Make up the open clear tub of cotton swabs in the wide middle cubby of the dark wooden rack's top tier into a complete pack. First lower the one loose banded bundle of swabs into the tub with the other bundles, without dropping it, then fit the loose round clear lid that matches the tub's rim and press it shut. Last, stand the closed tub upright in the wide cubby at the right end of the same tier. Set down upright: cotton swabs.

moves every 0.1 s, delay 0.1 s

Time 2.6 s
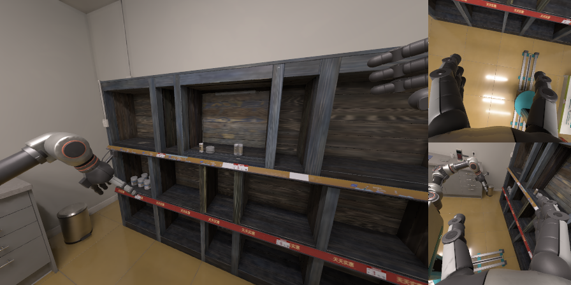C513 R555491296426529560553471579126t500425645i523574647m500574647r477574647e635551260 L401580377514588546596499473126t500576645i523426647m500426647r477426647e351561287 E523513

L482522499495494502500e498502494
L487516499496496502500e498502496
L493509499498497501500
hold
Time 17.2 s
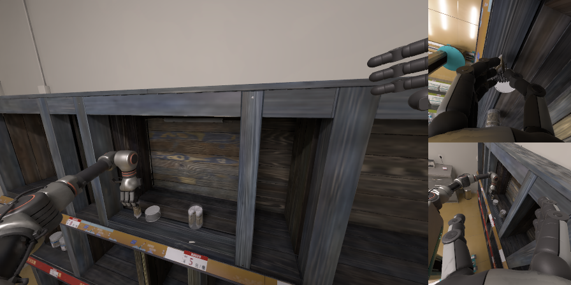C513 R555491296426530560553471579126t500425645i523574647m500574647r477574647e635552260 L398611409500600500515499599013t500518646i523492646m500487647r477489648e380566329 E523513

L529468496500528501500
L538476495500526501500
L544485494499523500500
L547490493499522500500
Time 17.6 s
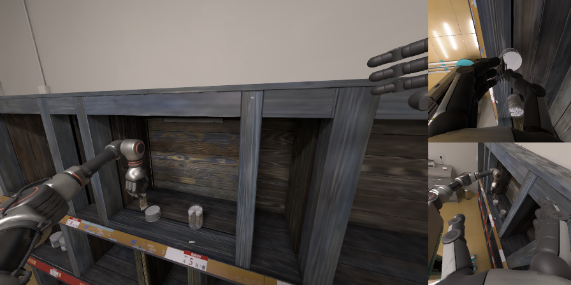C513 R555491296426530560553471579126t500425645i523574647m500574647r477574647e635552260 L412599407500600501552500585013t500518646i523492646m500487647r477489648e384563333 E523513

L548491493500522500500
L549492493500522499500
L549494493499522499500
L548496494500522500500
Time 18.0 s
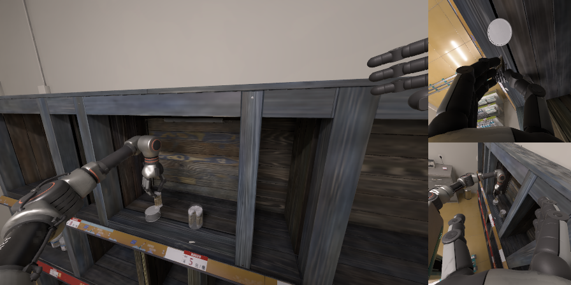C513 R555491296426530560553471579126t500425645i523574647m500574647r477574647e635552260 L433595404500600500577500563013t500518646i523492646m500487647r477489648e392562338 E523513

L548498494500522500500
L549499493500522500500e523493511
L549499493500523499500e524490511
L545499494500523499500e525494511
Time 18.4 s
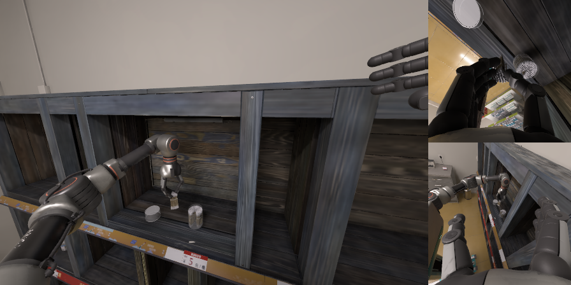C513 R555491296426530560553471579126t500425645i523574647m500574647r477574647e635551260 L455593401499600501594500533013t500518646i523492646m500487647r477489648e403559343 E523513

L542501494500523500500e525497510
L533502495500519500500
L522501497499513499500
L511501499499507499500
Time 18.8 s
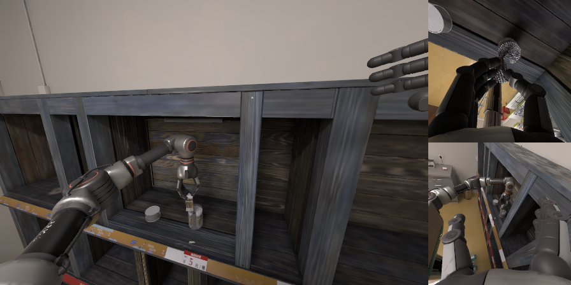C513 R555491296426529560553471579126t500425645i523574647m500574647r477574647e635552260 L471594398500600500600500502013t500518646i523492646m500487647r477489648e411559346 E523513

hold
hold
hold
hold
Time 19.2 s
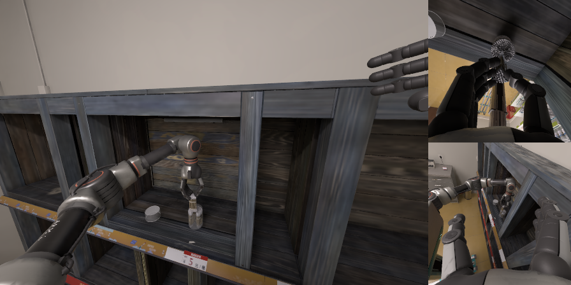C513 R555491296426530560553471579126t500425645i523574647m500574647r477574647e635552260 L473595398500600500600500498013t500518646i523492646m500487647r477489648e413559346 E523513

hold
hold
hold
hold
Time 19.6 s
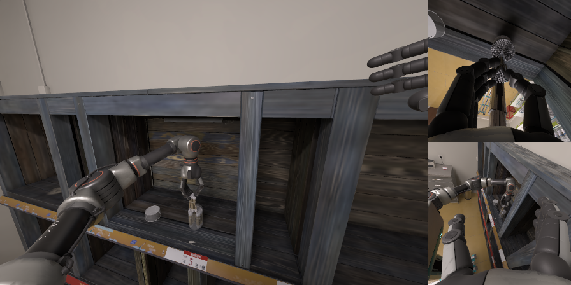C513 R555491296426530560553471579126t500425645i523574647m500574647r477574647e635552260 L473595398500600500600500499013t500518646i523492646m500487647r477489648e412559346 E523513

L502502499500501500500
L505505498500502500500
L504506498
L502506499
L500506500
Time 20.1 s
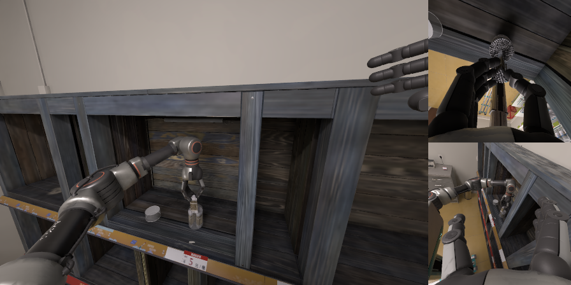C513 R555491296426530560553471579126t500425645i523574647m500574647r477574647e635552260 L475597397500600500600500497013t500518646i523492646m500487647r477489648e413560347 E523513

L499506499
L499507499
L500506500
hold
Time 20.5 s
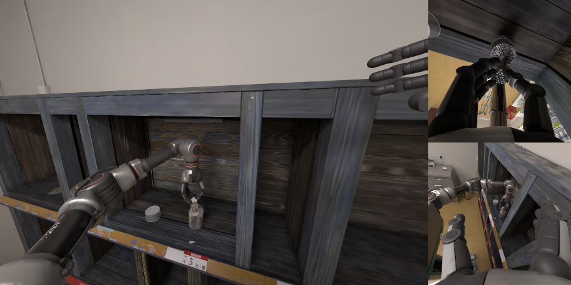C513 R555491296426530560553471579126t500425645i523574647m500574647r477574647e635552260 L475599397500600500600500497013t500517646i523492646m500487647r477490648e412561346 E523513

hold
hold
L500501500
hold
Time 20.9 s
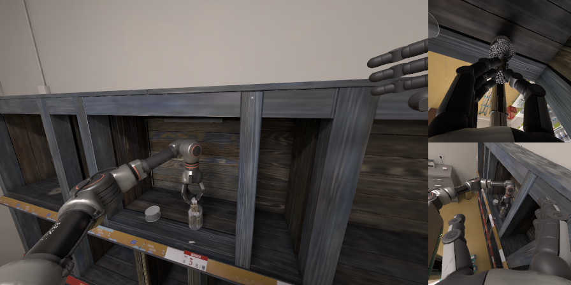C513 R555491296426529560553471579126t500425645i523574647m500574647r477574647e635552260 L475600397500600500600500497013t500517646i523492646m500487647r477490648e412562346 E523513

hold
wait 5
L500498500
L500495500
L500494500
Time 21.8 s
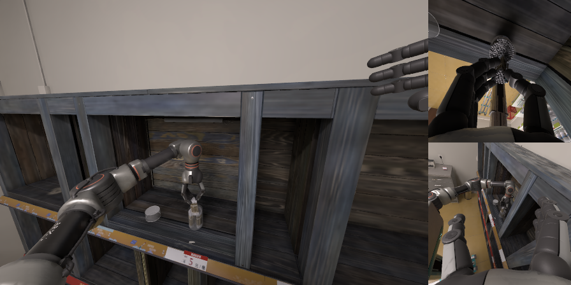C513 R555491296426530560553471579126t500425645i523574647m500574647r477574647e635552260 L475599397500600500600500497013t500517646i523492646m500487647r477490648e412561346 E523513

L500494500t500497499m500503499
L500496500
hold
hold
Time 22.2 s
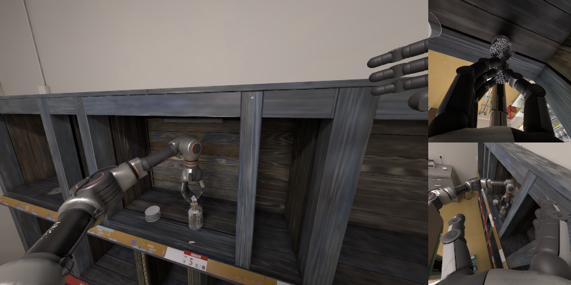C513 R555491296426530560553471579126t500425645i523574647m500574647r477574647e635552260 L475597397500600500600500497013t500517646i523492646m500487647r477490648e412560346 E523513

hold
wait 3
L498499499502496497500
L496499497503491494500
L494500495504488492500
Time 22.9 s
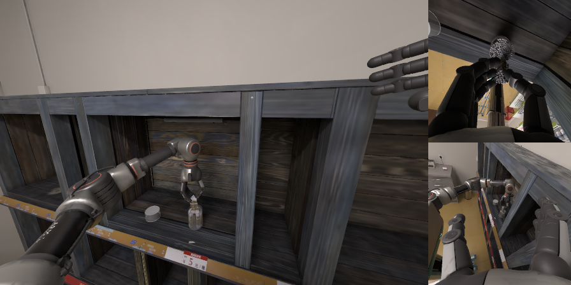C513 R555491296426529560553471579126t500425645i523574647m500574647r477574647e635552260 L474597397505600502600495503013t500517646i523492646m500487647r477490648e408561345 E523513

L492501495504486490500
L492501496503486489500
L494502496503488490500
L495503497503490491500
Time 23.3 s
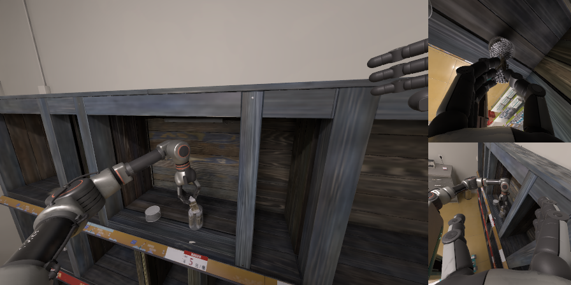C513 R555491296426530560553471579126t500425645i523574647m500574647r477574647e635552260 L471597395518598510595480523013t500517646i523492646m500487647r477490648e398565341 E523513

L496505498502492493500
L498505499500495496500
L500504500
L500503500
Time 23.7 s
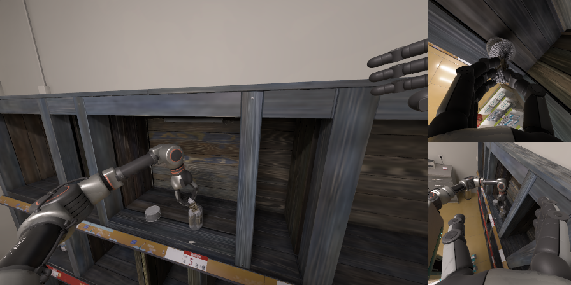C513 R555491296426530560553471579126t500425645i523574647m500574647r477574647e635552260 L470599394524596513592473530013t500517646i523492646m500487647r477490648e393567338 E523513

L500503500500501500500
L499502501500504500500
L498500502500508500500
L498500503500511500500
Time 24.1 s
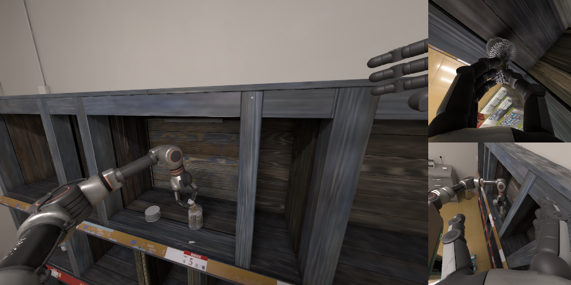C513 R555491296426529560553471579126t500425645i523574647m500574647r477574647e635552260 L470600395525596512593473524013t500517646i523492646m500487647r477490648e393567338 E523513

L498500503500513500500
L497500503500513500500
L497500504500513500500
L498500504501513500500
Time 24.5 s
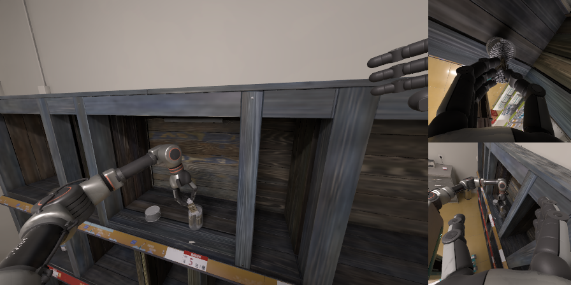C513 R555491296426530560553471579126t500425645i523574647m500574647r477574647e635552260 L469600396527596507596473505013t500517646i523492646m500487647r477490648e394568339 E523513

L499500503501512500500
L499500502500510500500
L499500502500508500500
L499500502500505500500
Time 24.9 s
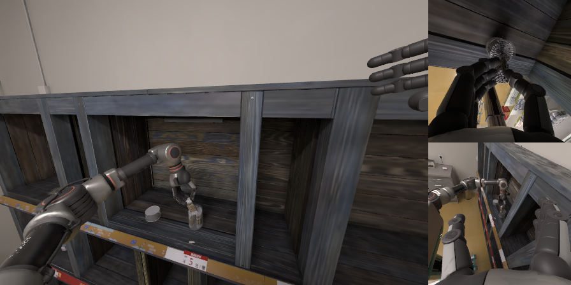C513 R555491296426530560553471579126t500425645i523574647m500574647r477574647e635552260 L468600397527596503596473490013t500517646i523492646m500487647r477490648e396568340 E523513

hold
L500500500
hold
hold
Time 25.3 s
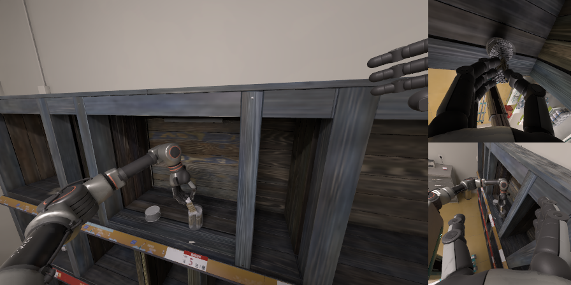C513 R555491296426530560553471579126t500425645i523574647m500574647r477574647e635552260 L468600397528596502596473488013t500517646i523492646m500487647r477490648e396568340 E523513

L499501501500503500500
L499501502500505500500
L499500502500506500500
L499500502500505500500
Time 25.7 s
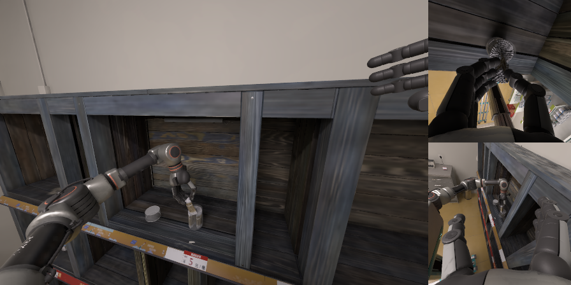C513 R555491296426530560553471579126t500425645i523574647m500574647r477574647e635552260 L468600398528596501595473482013t500517646i523492646m500487647r477490648e397568340 E523513

L499500502500504500500
L499500501500503501500
hold
hold
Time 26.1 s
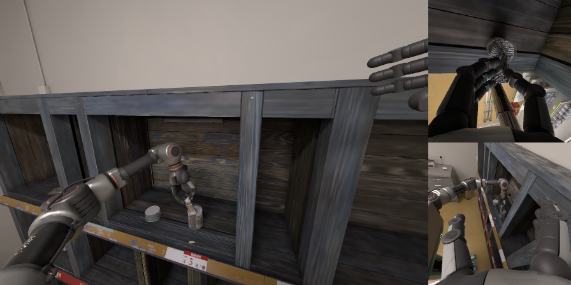C513 R555491296426530560553471579126t500425645i523574647m500574647r477574647e635552260 L467600399527596500594474478013t500517646i523492646m500487647r477490648e397568341 E523513

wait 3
L503500500500500503500
L505500499500500506500
L507500499500500509500
L509499500500499512500
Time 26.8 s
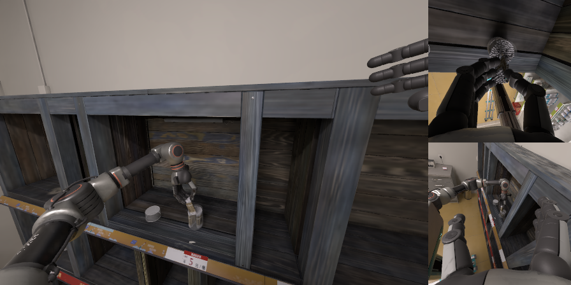C513 R555491296426530560553471579126t500425645i523574647m500574647r477574647e635552260 L469600398521598499595479478013t500517646i523492646m500487647r477490648e401566342 E523513

L509500500499499513500
L509500499499500513500
L509501500500500512500
L509501500500499511500
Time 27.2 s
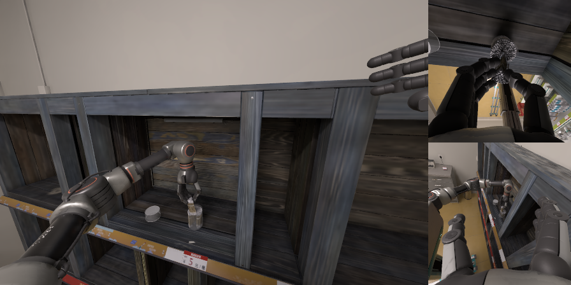C513 R555491296426530560553471579126t500425645i523574647m500574647r477574647e635552260 L472600398502600499598498479013t500517645i523492646m500487647r477490648e411562346 E523513

L507503500500499509500e516490504
L505503501500500507500e513490503
L503504501500499504500e507493501
L501506500500497501500e501498500
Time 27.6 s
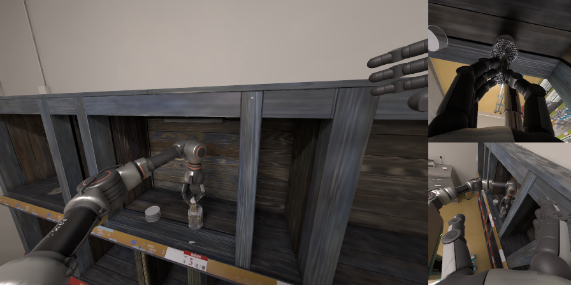C513 R555491296426529560553471579126t500425645i523574647m500574647r477574647e635552260 L474600398490599499598510480012t500517645i523492646m500487647r477490647e417558348 E523513

hold
hold
hold
hold
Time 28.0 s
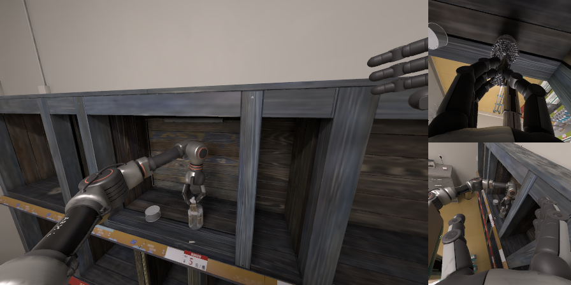C513 R555491296426530560553471579126t500425645i523574647m500574647r477574647e635551260 L475602398490599498598510482013t500517645i523492646m500487647r477490647e417558348 E523513

hold
L500493501
L498486501
L491486501499497502500e500487499
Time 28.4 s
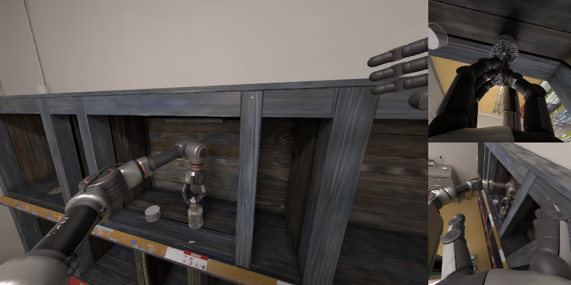C513 R555491296426530560553471579126t500425645i523574647m500574647r477574647e635551260 L474599398490599498598510482013t500517645i523492646m500487647r477490647e417557347 E523513

L481492503497494503500e496485497
L467497506496491505500e492486496
L456503508495489506500e489487495
L451510508496489505500e483493494
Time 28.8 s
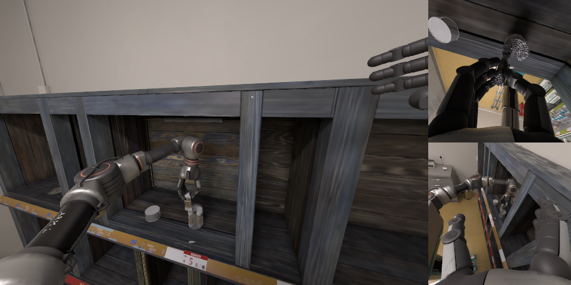C513 R555491296426529560553471579126t500425645i523574647m500574647r477574647e635551260 L463597400484598492599515492013t500517645i523492646m500487647r477490647e414550346 E523513

L452517506497491503500
L462527504499495501500
L474535502500497500500
L487537501
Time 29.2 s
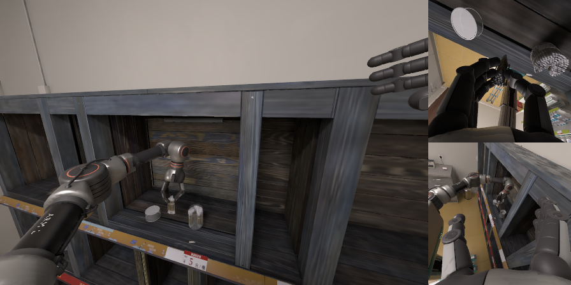C513 R555491296426530560553471579126t500425645i523574647m500574647r477574647e635552260 L445606402482598487598518503013t500517645i523492646m500487647r477490647e405555343 E523513

L497536501
L501527501
L501517500
L500510499
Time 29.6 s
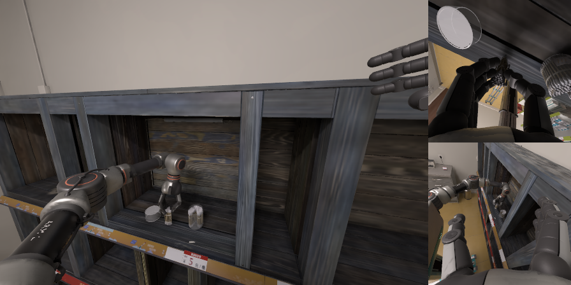C513 R555491296426530560553471579126t500425645i523574647m500574647r477574647e635552260 L443620402482597486598519504013t500517645i523492646m500487647r477490647e404560343 E523513

L499507499
L500503500
Lt500498499m500502499r500501499
Lt500499500m500501500r500501500
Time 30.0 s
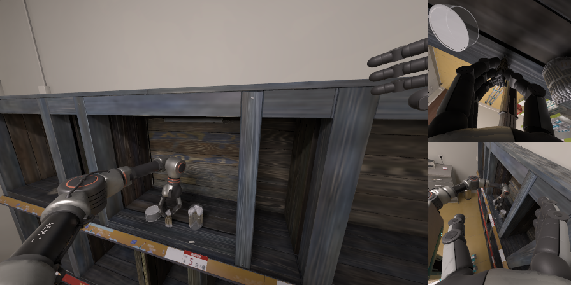C513 R555491296426529560553471579126t500425645i523574647m500574647r477574647e635552260 L443622403482598487598518504013t500517645i523492646m500487647r477490647e404561344 E523513

Lt500501500m500499500r500499500
Lt500502500i500498500m500499500r500499500
Lt500503500i500497500m500498500r500498500
Lt500503500i500496500m500498500r500497500
